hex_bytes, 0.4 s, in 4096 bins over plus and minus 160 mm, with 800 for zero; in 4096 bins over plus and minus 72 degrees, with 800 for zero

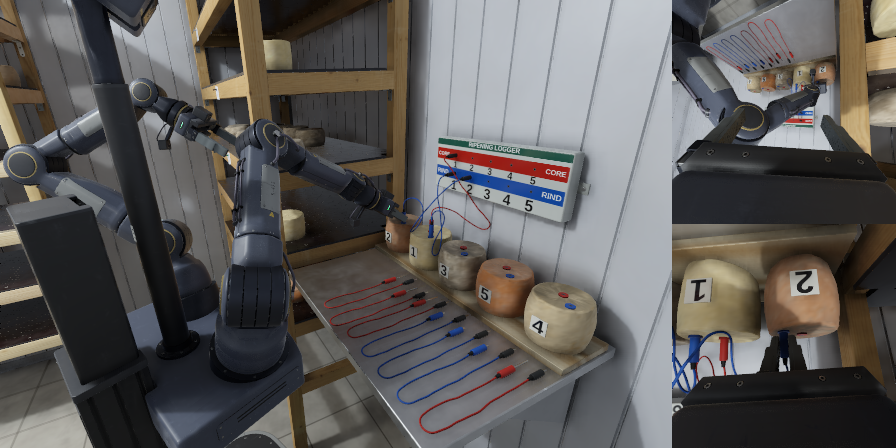R 194 382 1033, 73 59 34, -43 2 90, 12. L -268 112 862, 82 58 -5, 6 1 100, 110. Base. Camera 1404, -2 36 93, 100 5 0

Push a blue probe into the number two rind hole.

7FF7FB7FA7FD8077FFC1A8027F67FA800800800000800800800
